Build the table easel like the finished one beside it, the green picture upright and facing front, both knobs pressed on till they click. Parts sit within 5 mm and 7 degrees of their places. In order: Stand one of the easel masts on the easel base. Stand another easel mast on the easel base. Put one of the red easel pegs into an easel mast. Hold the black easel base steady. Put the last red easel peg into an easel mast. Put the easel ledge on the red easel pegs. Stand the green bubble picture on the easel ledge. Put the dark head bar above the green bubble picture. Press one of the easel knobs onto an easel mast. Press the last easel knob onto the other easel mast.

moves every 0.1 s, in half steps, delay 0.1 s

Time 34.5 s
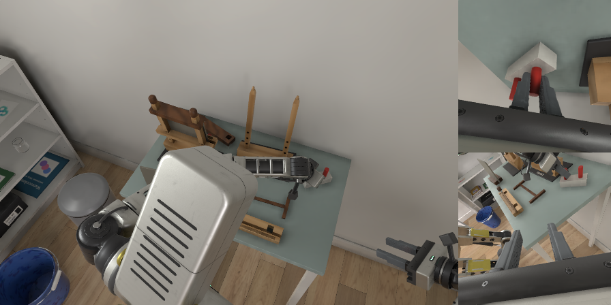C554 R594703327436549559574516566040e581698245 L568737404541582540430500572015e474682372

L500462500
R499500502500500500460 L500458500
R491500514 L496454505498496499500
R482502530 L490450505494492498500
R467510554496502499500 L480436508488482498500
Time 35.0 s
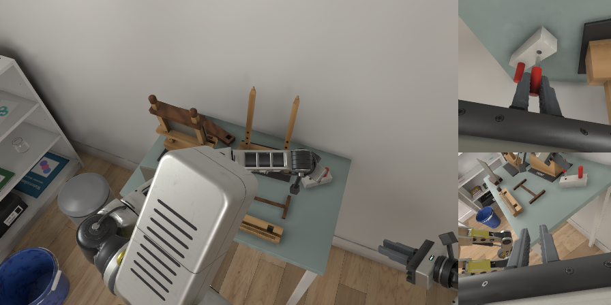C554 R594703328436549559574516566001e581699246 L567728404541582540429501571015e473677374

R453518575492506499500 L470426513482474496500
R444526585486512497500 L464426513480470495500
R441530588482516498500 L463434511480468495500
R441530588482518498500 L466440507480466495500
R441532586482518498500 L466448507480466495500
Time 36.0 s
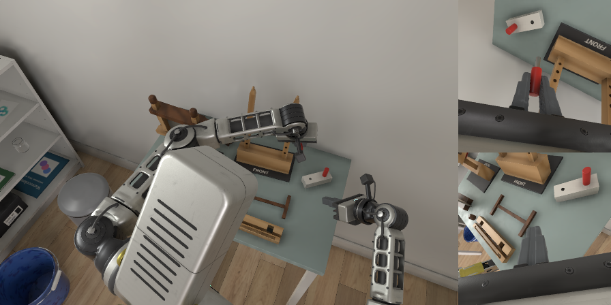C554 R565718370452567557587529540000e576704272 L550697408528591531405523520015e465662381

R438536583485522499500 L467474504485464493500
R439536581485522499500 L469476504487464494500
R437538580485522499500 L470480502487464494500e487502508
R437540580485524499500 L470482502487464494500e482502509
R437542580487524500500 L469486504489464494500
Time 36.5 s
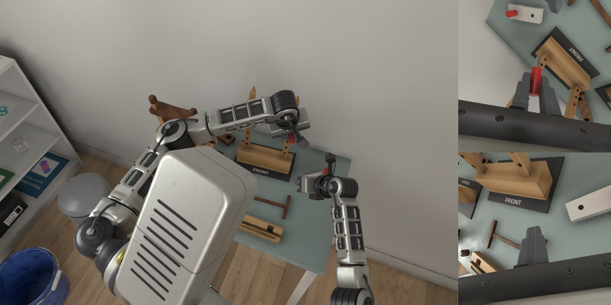C554 R549727392463575555593533517000e566704293 L542690409524593528406529484015e461660383

R438544576487524500500 L472486503489466494500
R445544568490524499500 L472490501490464492500
R460538550492522499500 L474492502490464492500
R475530530494516500500 L474494502492464493500
R491516514 L474496502492464493500
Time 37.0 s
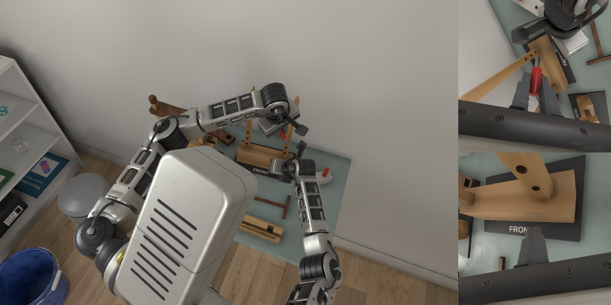C554 R534738411475581553594533494000e549700310 L534687410521594526419531451015e456659386

R498506506500504500500 L474498502492464491500
L476500502492464491500
L476500502492462491500
L476502502493462489500
L475504504495464490500
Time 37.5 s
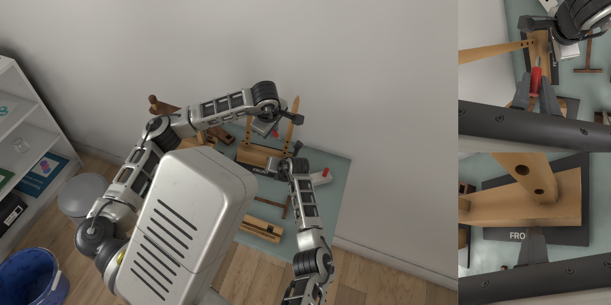C554 R533741413477582553594533489000e547699312 L527686411519595526443532425015e450661388

L478506503495464490500
L480508504495464490500
L480510504496464488500
L480510504496464488500
L480512504496464488500
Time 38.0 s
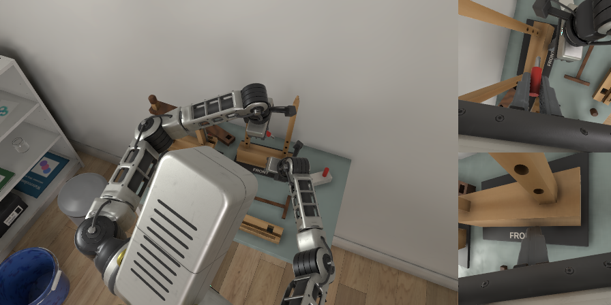C554 R533741413477582553594533489000e547699312 L521688412520594528475533409015e444664391

L480514504498464487500
L482514504498464487500
L484516503496464486500
L484516505499464485500e480528502
L484520505499466485500e478526503
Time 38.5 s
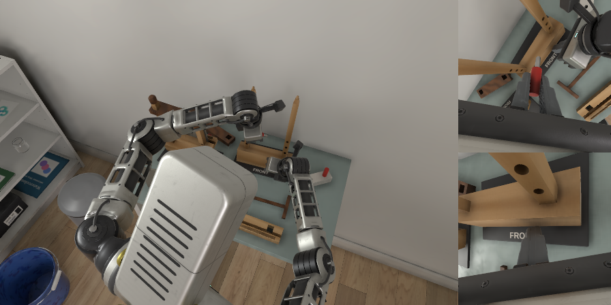C554 R533741413477582553594533489000e547699312 L516692413521592532510531405015e438668392

L484520505499466483500e476524502
L485522506499466483500
R500498500 L486522504499466483500
L486522504499466483500
L487524506500466481500
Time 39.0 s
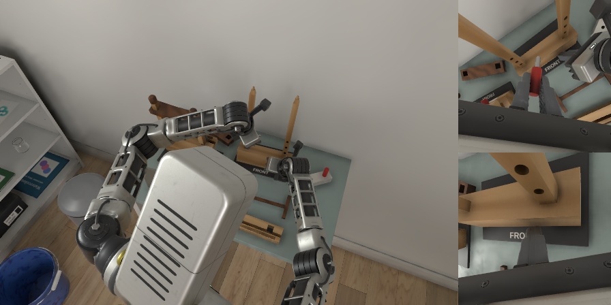C554 R533740413477582553594533489000e547699312 L512697414524589539544526414015e432675393

L489526507501466479500
L490526505501468479500
L490526505501468479500
L490528505501468479500
L491528508501470477500
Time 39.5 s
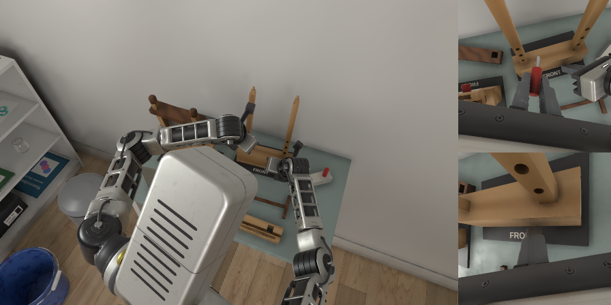C554 R533741413477582553594533489000e547699312 L509704416527584547572515432015e426681392

L493528508502470475500
L493528508502470475500
L494530506502470475500
L496528507502472475500
L497526508504474476500
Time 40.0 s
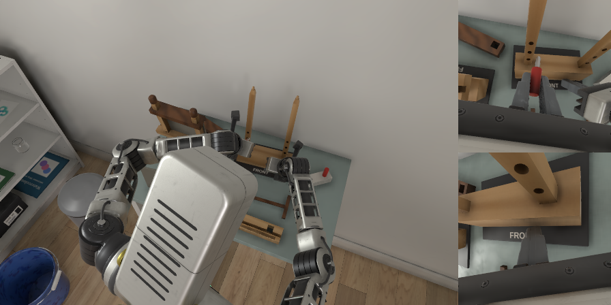C554 R533741413477582553594533489000e547699312 L507712418530577556590497456015e421689391

L497524508503478478500
L499522508501484484500
L499518508501492492500
L501512504
L499504502
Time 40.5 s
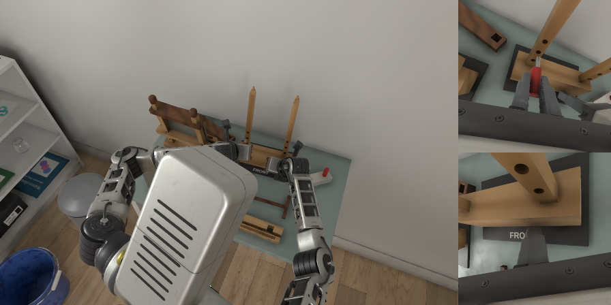C554 R533741413477582553594533489000e547699312 L507718420532571563594482471015e419695389

L500500500500500500500
hold
R500502500
R500510500
R500520500498498499500
R500522500
